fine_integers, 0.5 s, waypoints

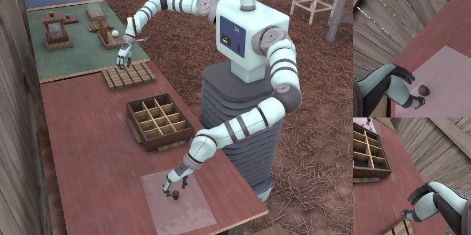R 489 -292 151, 0 0 -100, 90 43 0, 21, tips 13 22 104, 18 56 105, 4 56 105. L 584 423 57, 0 0 -100, -100 0 0, 44, tips 12 -11 105, 18 -68 105, 4 -67 105. Base. Camera 912 1065 922, -36 -70 -61, -89 46 0
48877,-29194,15110,-16724,-26572,-2,2131,1264,2207,10447,1760,5613,10506,363,5583,10472,58406,42316,5675,-22237,22129,16,4355,1238,-1128,10455,1777,-6754,10532,350,-6734,10529,0,0,0

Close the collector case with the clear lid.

48872,-29039,15131,-16707,-26594,19,2095,1268,2169,10388,1696,5563,10518,366,5590,10469,58335,42204,5725,-22237,22131,8,4352,1223,-1134,10478,1768,-6706,10546,353,-6757,10490,0,1,0
